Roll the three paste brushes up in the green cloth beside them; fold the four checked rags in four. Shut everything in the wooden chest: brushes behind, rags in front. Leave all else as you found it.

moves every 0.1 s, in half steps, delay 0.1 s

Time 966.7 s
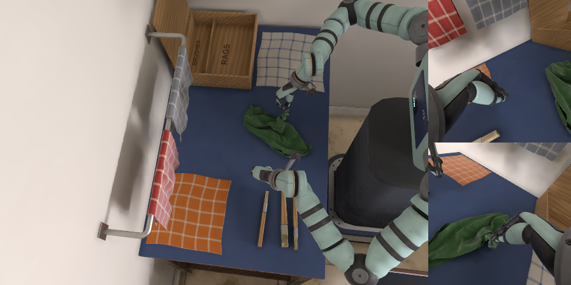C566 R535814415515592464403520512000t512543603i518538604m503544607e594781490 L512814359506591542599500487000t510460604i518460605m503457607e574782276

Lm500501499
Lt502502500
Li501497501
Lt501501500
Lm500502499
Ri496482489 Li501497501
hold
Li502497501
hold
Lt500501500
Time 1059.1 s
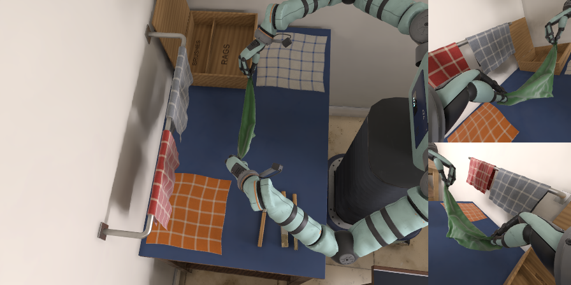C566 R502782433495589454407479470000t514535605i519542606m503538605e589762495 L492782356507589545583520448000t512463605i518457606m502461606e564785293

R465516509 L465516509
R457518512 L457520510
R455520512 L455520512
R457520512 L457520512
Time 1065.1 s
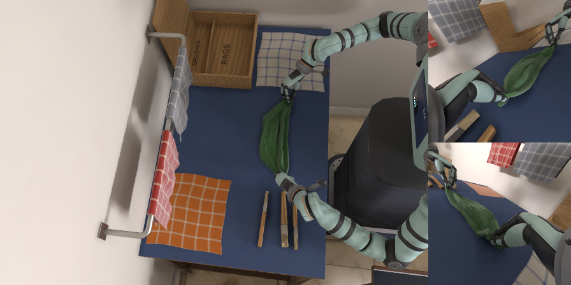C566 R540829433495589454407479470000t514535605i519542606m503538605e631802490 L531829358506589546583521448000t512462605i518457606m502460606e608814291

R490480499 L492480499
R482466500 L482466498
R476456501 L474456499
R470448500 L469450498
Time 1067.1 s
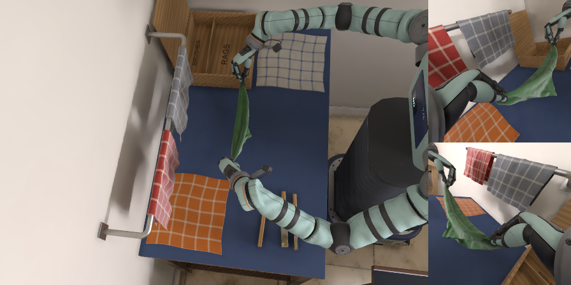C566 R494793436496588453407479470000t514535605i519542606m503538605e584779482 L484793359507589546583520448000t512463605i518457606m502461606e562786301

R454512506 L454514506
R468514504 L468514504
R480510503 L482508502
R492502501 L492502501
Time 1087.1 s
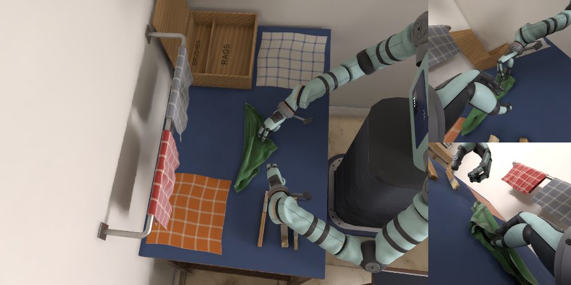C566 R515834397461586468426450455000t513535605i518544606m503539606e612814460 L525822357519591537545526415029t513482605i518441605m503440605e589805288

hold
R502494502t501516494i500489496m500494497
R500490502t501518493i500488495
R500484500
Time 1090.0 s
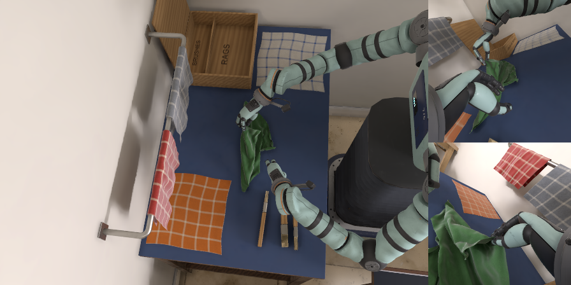C566 R495814400479595477415471455000t513536605i520543606m503539606e584796457 L525822361512594531557519420029t513482605i518441605m503440605e589806290

R461492507503504492500 L504496514492488501500
R463502507503506492500 L504496514492488501500
R463508509503506492500 L504496514492488501500
R461510511503504492500 L504496514490488501500
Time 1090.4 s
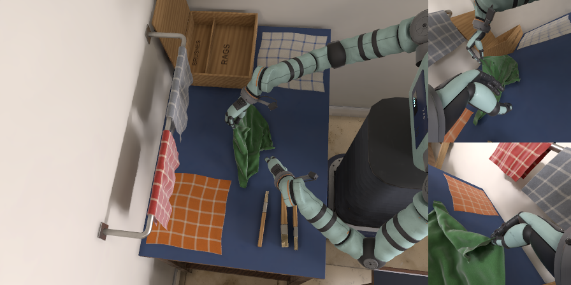C566 R486814402486597480412478458000t513536605i520543606m503539606e577789452 L525822364509596526565515425029t513482605i518441605m503440605e589807291

R461510509501504494500 L504496514490486501500
R463510509501504494500 L504496514492488501500
R467508508501504494500 L505496511494490501500
R476504505501504496500 L505496507494492501500
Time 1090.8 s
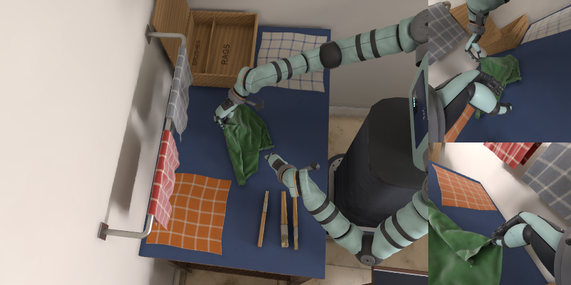C566 R478817404491598481410484460000t513536605i520543606m503539606e570781446 L525822367506598521572510431029t513482605i518441605m503440605e588807294

R486500504 L503496506496494501500
R496498502502502500500
hold
hold
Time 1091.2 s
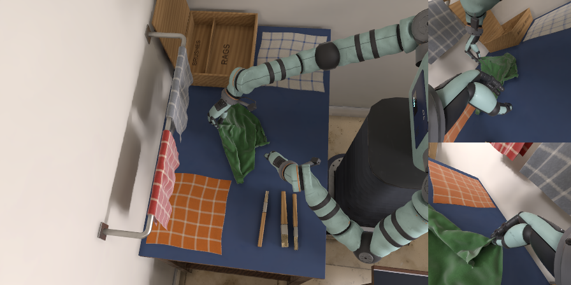C566 R474818405493598482409486461000t513536605i520543606m503539606e569778444 L525822368505598519574509433029t513482605i518441605m503440605e588807295

hold
R502496500
L501498504
L497500508502498502500
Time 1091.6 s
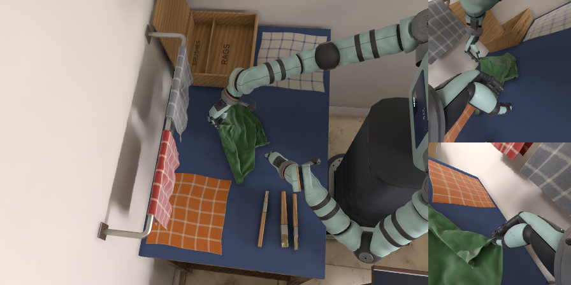C566 R474818404493598482409486461000t513536605i520543606m503539606e569778443 L525822368505598519574509433029t513482605i518441605m503440605e587807295

R504496501 L490504513504498503500
L483508522507496505500
L480512529509494507500
L478514531509494509500
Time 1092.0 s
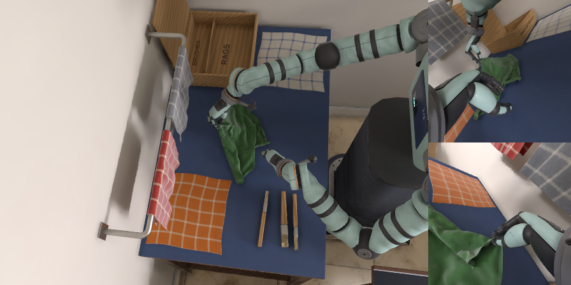C566 R474818404493598482409486461000t513536605i520543606m503539606e569778443 L521824373501597524576515436029t513482605i518441605m503440605e588809299

L476514531511494511500
L478512531511494511500
L483508524509494507500
L488504516505496505500
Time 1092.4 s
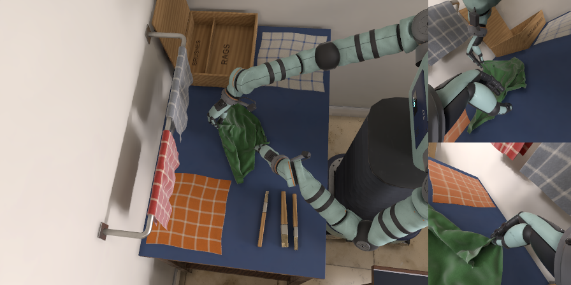C566 R474818405493598482409486461000t513536605i520543606m503539606e569778443 L515827379494595531577524441029t513482605i518441605m503440605e589811305

L493502511502498504500
hold
hold
hold
L503496506500494498500t500502500i500497500m500497500
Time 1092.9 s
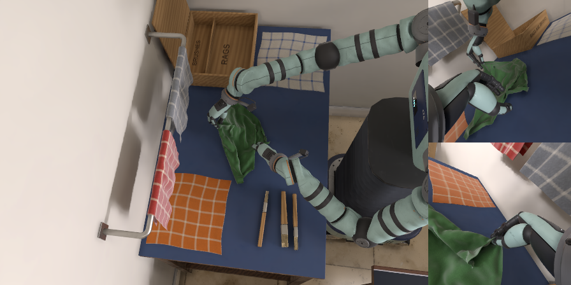C566 R474818405493598482409486461000t513536605i520543606m503539606e569778443 L515828380493595532577526442029t513481605i518441605m503440605e589812306

L502494514498488496500
L503492524495482493500t500502500
L504492530493478491500
L502492532491476491500e490500550
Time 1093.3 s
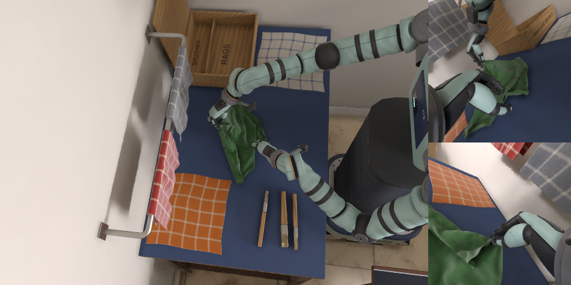C566 R474818405493598482409486461000t513536605i520543606m503539606e569778443 L515827385494596528585519451033t513483605i518438605m503438605e589813314

L502492532491476491500e479492539
L504492532493476491500e474486534
L504492532493474491500e474484534
L502498530493474491500e474484534
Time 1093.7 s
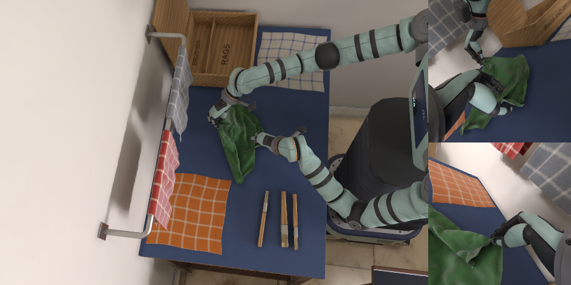C566 R474818405493598482409486461000t513536605i520543606m503539606e569778443 L515827391496598522593511466033t513483605i518438605m503437605e584811322

L502504528495476491500e478484531
L503508524497476492500e481486527
L503512520497474492500e483486524
L502516516497476494500e484486518
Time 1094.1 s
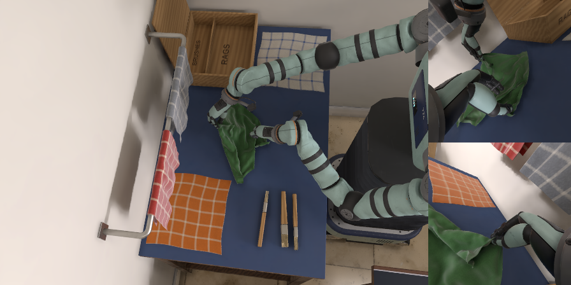C566 R474818405493598482409486461000t513536605i520543606m503539606e569778444 L515829397499598518599504484033t513483605i518438605m503437605e580808328

L504516514499482494500e483486512
L503514508499490496500e486488502
L502516502e487492496
L502514500e489492491
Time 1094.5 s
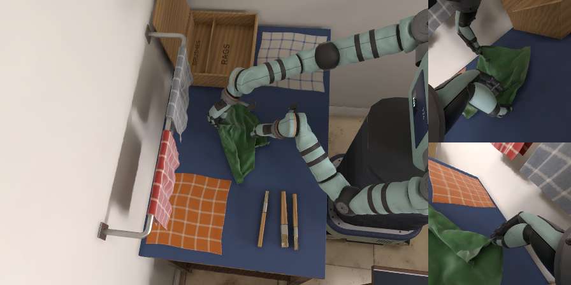C566 R474818405493598482409486461000t513536605i520543606m503539606e569778443 L515833399501599517600500496033t513483605i518438605m503437605e578806329

L502514500e489492489
L502510500e489492489
L502508500502498500500e489492491
hold
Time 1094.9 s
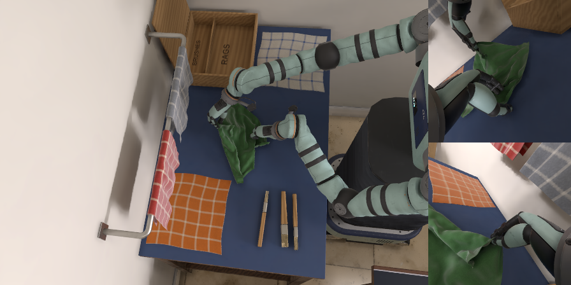C566 R474818405493598482409486461000t513536605i520543606m503539606e569778443 L515836399501598517600500497033t513483605i518438605m503438605e576804327

L502500498500500500500
hold
Lm500499501
Lt500496500i500503500m500501501
Lt500494500i500505500m500504501
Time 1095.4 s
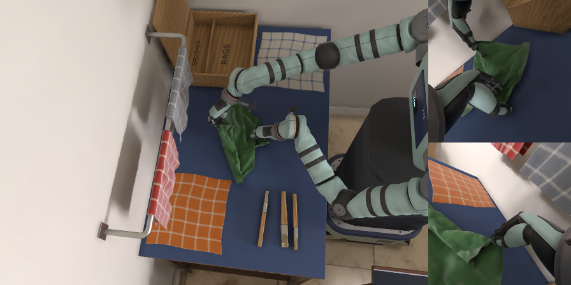C566 R474818405493598482409486461000t513536605i520543606m503539606e569778443 L515836399500598517600500497031t513482605i518439605m504438605e576804326

Lt500494500i500505500
Lt500495500i500505500m500504501
Lt500495500i500505500m500504500
Lt500496500i500505500m500504500
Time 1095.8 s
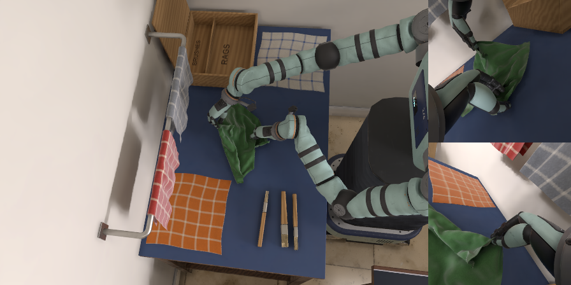C566 R474818405493598482409486461000t513536605i520543606m503539606e569778443 L515836399500598517600500497020t513476605i518445605m504442605e575804326

Lt500495500i500505500m500505500
Lt500495500i500505500
Lt500495500i500505500m500504501
Lt500495500i500505500m500503501
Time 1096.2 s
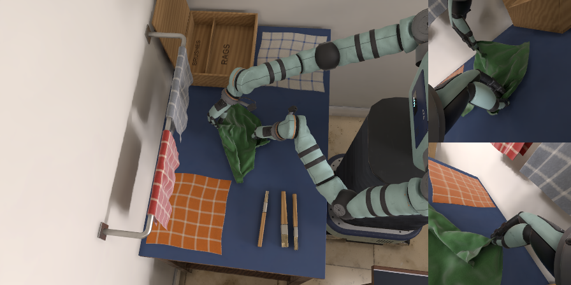C566 R474818405493598482409486461000t513536605i520543606m503539606e569778443 L515836399500598517600500497009t513471605i518451606m504448605e575804326

Lt500495500i500506500m500504501
Lt500494500i500506500m499504501
Lt500494499i500506499m499504500
Lt500493499i500507498m500504500
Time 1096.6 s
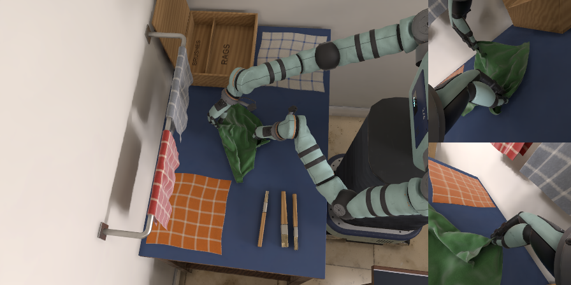C566 R474818405493598482409486461000t513536605i520543606m503539606e569778443 L515836399500598517600500497000t513467605i518455606m503453605e575804326

Lt500492499m500504501
Lt500497499i500503499m500503501
Lm500504501
Lm500505500
